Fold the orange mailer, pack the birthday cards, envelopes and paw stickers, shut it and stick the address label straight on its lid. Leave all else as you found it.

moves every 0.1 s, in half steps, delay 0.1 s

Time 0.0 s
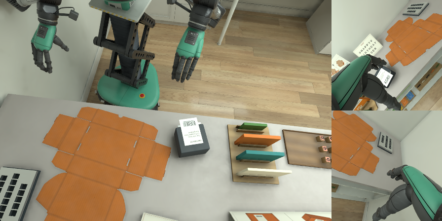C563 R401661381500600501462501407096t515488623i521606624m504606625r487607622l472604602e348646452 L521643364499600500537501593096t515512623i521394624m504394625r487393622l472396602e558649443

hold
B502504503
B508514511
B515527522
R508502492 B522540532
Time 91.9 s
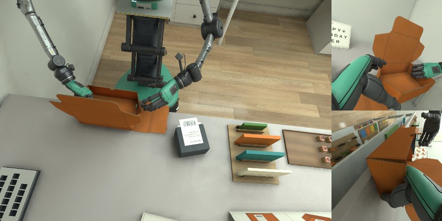C563 R419706347491570429600507494005t512537623i521558624m504556625r487555621l472556609e367623442 L488684357413549506520526594096t515512623i521395624m504394625r488394622l473398604e567680454

R500490510497506493500t500498500i500501500m500501500l500502500 Lt500487501i500511500m500512500r500511500l500504502
R504488509500510490500t500498500i500502500m500502500r500502500l500503500 Lt500491502i500503501m500501500r500504500
R504488507505510489500t500498500i500503500m500503500r500503500l500503500 Lt500505499i500501500m500501500l500501501
R507492504510508494500t500495500i500506501m500507500r500508500l500507500 Lt500504498i500502500m500502500r500502500
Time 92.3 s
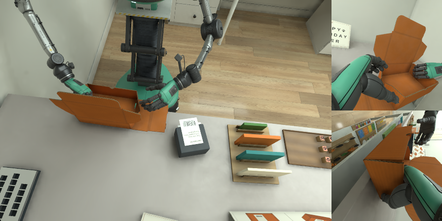C563 R418704349491571430600503491010t512534624i521559624m504558625r487557622l472558609e365622445 L488684357413549506521526594075t515497626i521407626m504407625r488406622l472405607e567680453

R507498504515504499500t501489500i500512501m500512500r500512500l501511500 Li500502499m500504500r500503500
R507498504516500500500t502485500i500517501m500514500r500516500l500514501 Lt500498499i500502499
R505498505516500500500t502482500i500519500m500515500r500517500l500520500 Lt500497500i500501500
R505498505516500500500t501482500i500519500m500517500r500520500l499521499 Lt500491501i500505501m500503500
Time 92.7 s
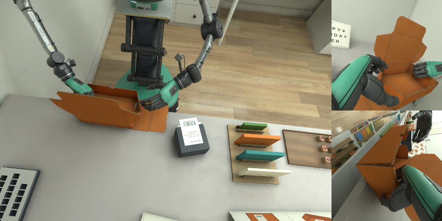C563 R420703350491577437599501488032t513524624i521571625m504570625r487569622l473569610e367617442 L488685357413549506521526594077t515501624i521409625m504409625r488408622l472407608e568679454

R505498505518500502500t501482500i500518500m500519500r500519500l500519497 Lt501478500i500511500m500506499
R507498506518500502500i500511500 Lt500499500i500501500m500501500
R507498506518502502500i500503500 Li500495499m500498500
R505498505516502500500l500502499
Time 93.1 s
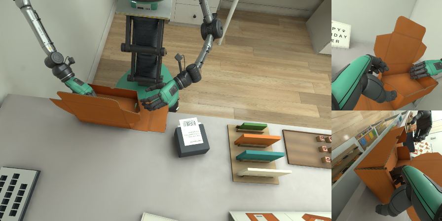C563 R421703351491584446599503488075t515503624i521594625m504591625r487592622l472593608e371611438 L488685357413549506521526594057t516486625i521417626m504413625r488409622l472407608e567679454

R505496505516500500500 L500500498
R505498505518500500500l500500501 L504506493505498495500i500499500
R505498503518500502500l500501500e520488486 L508512483508496492500
R505500503518500502500 L511516478511494488500
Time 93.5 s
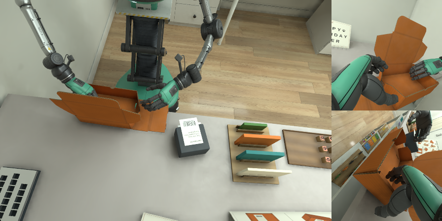C563 R422703353490590457599505488078t515500624i521593625m504593625r487594622l472595607e375607435 L488685356413550506520524595072t515496625i521409625m504410625r488409622l472407608e568679453

R507500506516500502500e512498491 L511516478511494488500
R505504503516502500500e512502491 L513514480511494488500
R505510503516502500500 L511514480509494488500
R504514501514502501500e513514487 L511514480509494488500
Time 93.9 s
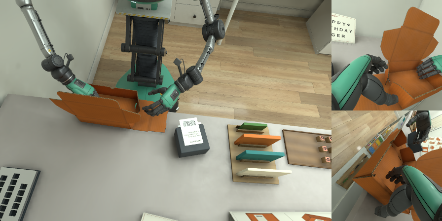C563 R423703354489594466599507488078t515500624i521593625m504593625r487594622l472595607e378607432 L490688352417555507519517597072t515497625i521409625m504410625r488409622l472407608e569677449

R504514501512502501500e511518486 L511514478511494488500
R502518500508500500500e506522491 L511516478511494488500
R501518502e501522494 L511514478509494488500
R500520502e499520498 L511516480509494488500
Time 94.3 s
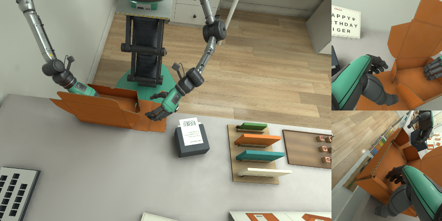C563 R424706354489597476599508488078t515500624i521593625m504593625r487594622l472595607e381610430 L493692347422562508515507599072t515497625i521409625m504410625r488409622l472407608e568674445

R498526501i501501500e499522498 L509516479509496490500
R498528500e500518498 L506510485508498494500
Ri502502500 L502504490503498497500
R496526501
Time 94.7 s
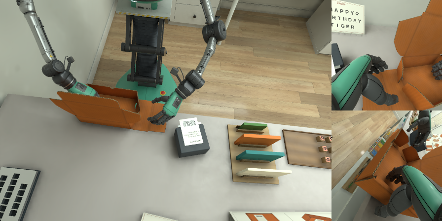C563 R424707355491597476599506488077t515500624i519592625m504593625r487594622l472595607e379613431 L495694344426566509513501599072t515497625i521409625m504410625r488409622l472407608e567672441

Ri502503500
Ri503503500
Ri503503501
L499502496
Ri503503501 L499504494
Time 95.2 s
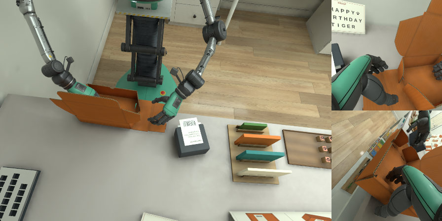C563 R424707354492597476599505488077t515500624i520592625m504593625r487594622l472595607e379613431 L495694344426567509512500599072t515497625i521409625m504410625r488409622l472407608e567672441

hold
Ri504504500
hold
hold
R500524502 L470520507500500492500t500506499i500494500m500494500r500494500l500495498
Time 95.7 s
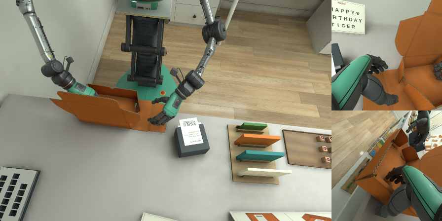C563 R424707354492597476599505488077t515500624i521592626m504593625r487594622l472595607e379613431 L495695344426567509512500599072t515497625i521409625m504410625r488409622l472407608e567672441

R500520502 L441534517499502485500t500512499i500489500m500488500r500490500l500491496
L424532519499502485500t500515498i500490500m500485500r500487500l500490495
Ri503505499 L428516510498500489500t500510499i500494500r500490500l500493496
L435506505500500498500i500495499
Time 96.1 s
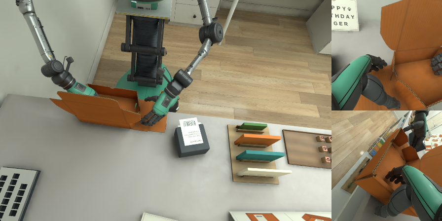C563 R424707354492597476599505488078t515500624i521593626m504593625r487594622l472595607e379613431 L484700347432573509513500599096t515510623i521398625m504396625r488397622l472398604e564674440

L443502505501500506500
L450504505502500509500
R500520502503500507500 L454504506
R500520502 L454504506t503500500
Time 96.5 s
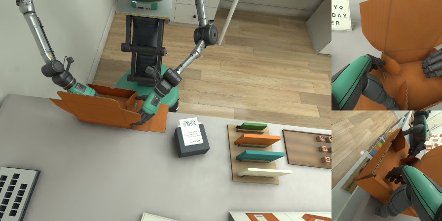C563 R424707354491597476599506488077t515500624i521592625m504593625r487594622l472595607e379613431 L473700348430571509513500599096t512512623i520394624m504394625r488393622l473398604e557676439

L458504505t505501500i502499500
L467502503
Ri503505500 L475502500t503502500
L482502500
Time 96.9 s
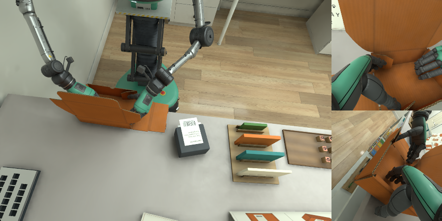C563 R424707354491597476599506487078t515500624i521593625m504593625r487594622l472595607e379613431 L465700350430571510513500599096t515512623i521394624m504394625r488393622l473398604e553677438

Ri502505500 L488502499
L492500498i499500500
hold
hold
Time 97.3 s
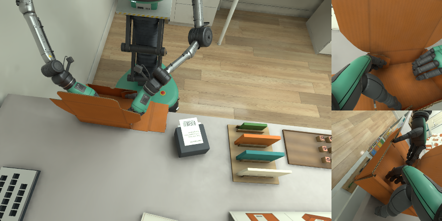C563 R424707354491597476599506487078t515500624i521593626m504593625r487594622l472595607e379613431 L463700350430571510513500599096t517512623i521394624m504394625r488393622l473398604e551677437

Lt500502499
Lt499502499m500499500
Ri502505499
L505502497t500502500
L532502493t499502500m500498500
L566500489
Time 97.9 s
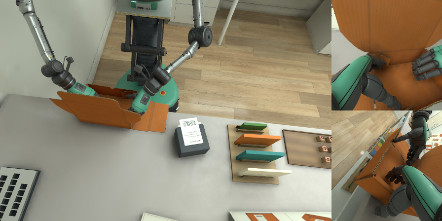C563 R424707354491597476599506487078t515500624i521593625m504593625r487594622l472595607e379613431 L463700350430571510513500599096t517512623i521394624m504394626r488393622l473398604e551677437

L590498486500500502500
L596496485501500504500t499501500m500501500
L587492489499498506500t499500500
L573486496493496504500
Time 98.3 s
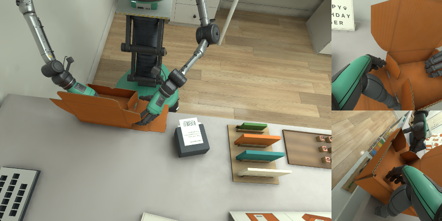C563 R424707354491597476599506488078t515500624i521593625m504593625r487594622l472595607e379613431 L481699347429569509513500599096t515513623i521395624m504393625r488393622l473398603e560676440

L553490510475498502500t500499500e548500540
Ri502505500 L537496519459502499500
L522504528451504497500
L511506531453504499500
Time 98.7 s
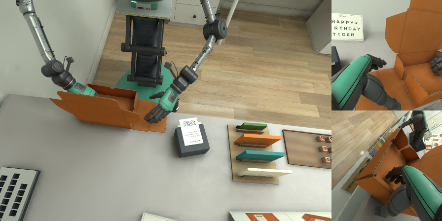C563 R424707354491597476599506488078t515500624i521593625m504593625r487594622l472595607e379613431 L492697350428569494512520597096t515512623i521394624m504394625r488393622l473398603e570675448

L506510534455502500500
L506512534457500500500l499498499
L506512534459496499500
L506510534463492500500
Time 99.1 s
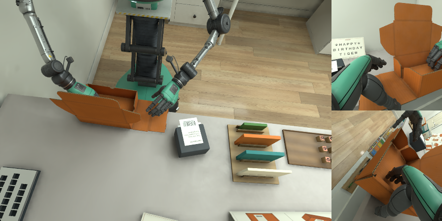C563 R424707354491597476599506488078t515500624i521593625m504593625r487594622l472595607e379613431 L494698356429565473513550586096t515512623i521394624m504394625r488393622l472397603e576676459

L506512534465488500500
L506512534467486501500
L504512536469482503500
L504510534470480503500
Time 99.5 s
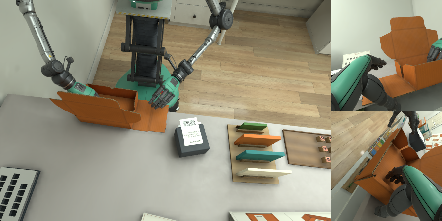C563 R424707354491597476599506488078t515500624i521593626m504593625r487594622l472595607e379613431 L495700363433555451505570571096t515512623i521394624m504394625r488393622l472396602e580675467

L504512534473476502500e478522550
L504510534475472502500
L504510534477468503500
L503510531481466504500
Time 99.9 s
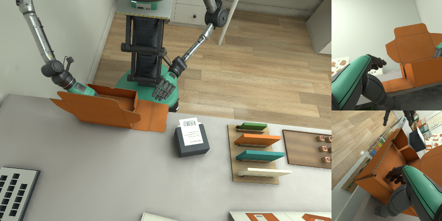C563 R424707354491597476599506488078t515500624i521593626m504593625r487594622l472595607e379613431 L497701369441544432494581558096t515512623i521394624m504394625r488393622l472396602e576680478

Ri502506499 L500512525491460512500
L498514518503456521500
L495516513508454527500
L495520513506456526500
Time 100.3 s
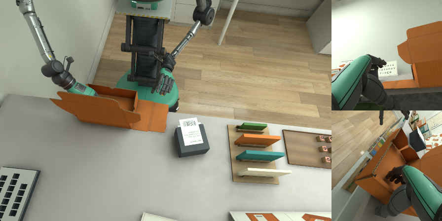C563 R424707354491597476599506488078t515500624i521593625m504593625r487594622l472595607e379613431 L498703375462535414469582547096t515512623i521394624m504394625r488393622l472396602e561686491

L494534515500470516500
L494554515497484505500
L495570513
L493578511
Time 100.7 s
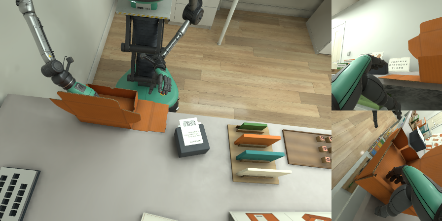C563 R424707354491597476599506488078t515500624i521594625m504593625r487594622l472595607e379613431 L498711378476532408453579540096t515512623i521394624m504394625r488393622l472396602e547690495

Ri502505500 L495584495
L495584476
L495558458
L494524447502500500500
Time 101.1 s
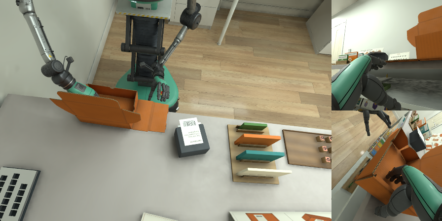C563 R424707354491597476599506488078t515500624i521593626m504593625r487594622l472595607e379613431 L496727377476531408453579539096t515512623i521394624m504394625r488393622l472396602e544691488

L495504441
L496500446e488500456
L496502464e495500470
hold
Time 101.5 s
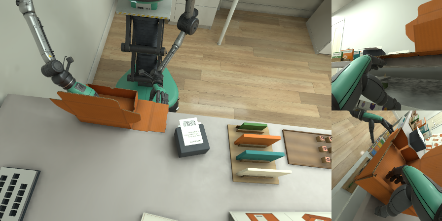C563 R424707354491597476599506488078t515500624i521593626m504593625r487594622l472595607e379613431 L495728366476531408452579539096t515512623i521394624m504394625r488393622l472396602e540692478

hold
hold
Ri503505499
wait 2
L502502499
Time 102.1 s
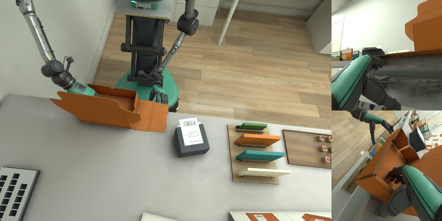C563 R424707354491597476599506488078t515500624i521593625m504593625r487594622l472595607e379613431 L495728365476532408453579540096t515512623i521394624m504394625r488393622l472396602e540692476

hold
hold
hold
hold
hold
hold
Ri502504500
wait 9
Ri502505500
hold
hold
hold
hold
hold
